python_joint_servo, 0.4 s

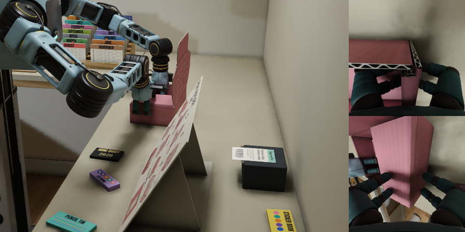R joints 55 34 -81 112 -120 55 -2, 397 51 67, 12 58 -81, -17 -79 -59, 56, tips 19 -36 119, 19 36 119, -19 36 119, -19 -37 119. L joints 50 56 -73 101 66 -78 -57, 442 262 -6, 0 0 -100, 19 98 0, 3, tips 19 11 108, 19 -9 107, -19 -9 106, -19 10 108. Torso joints 705. Base. Camera 451 -1452 655, 3 92 -39, 100 -2 3
right.servo_j([0.951, 0.587, -1.407, 1.961, -2.093, 0.955, -0.039])
right.gripper.move(0.056)
right.move_thumb(0.019, -0.036, 0.119)
right.move_index(0.019, 0.036, 0.119)
right.move_middle(-0.019, 0.036, 0.119)
right.move_ring(-0.019, -0.037, 0.119)
left.servo_j([0.878, 0.982, -1.268, 1.765, 1.149, -1.360, -0.998])
left.gripper.move(0.003)
left.move_thumb(0.019, 0.011, 0.108)
left.move_index(0.019, -0.009, 0.107)
left.move_middle(-0.019, -0.009, 0.106)
left.move_ring(-0.019, 0.010, 0.108)
torso.move(0.705)
base.move(0.000, 0.000, 0.000)

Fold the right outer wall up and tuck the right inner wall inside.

right.servo_j([0.975, 0.542, -1.419, 1.931, -2.091, 1.015, -0.017])
right.gripper.move(0.054)
right.move_thumb(0.018, -0.032, 0.116)
right.move_index(0.019, 0.032, 0.116)
right.move_middle(-0.019, 0.032, 0.116)
right.move_ring(-0.019, -0.032, 0.116)
left.servo_j([0.877, 0.982, -1.268, 1.761, 1.152, -1.357, -1.002])
left.gripper.move(0.000)
left.move_thumb(0.019, 0.003, 0.102)
left.move_index(0.019, 0.004, 0.094)
left.move_middle(-0.019, 0.002, 0.096)
left.move_ring(-0.019, -0.003, 0.098)
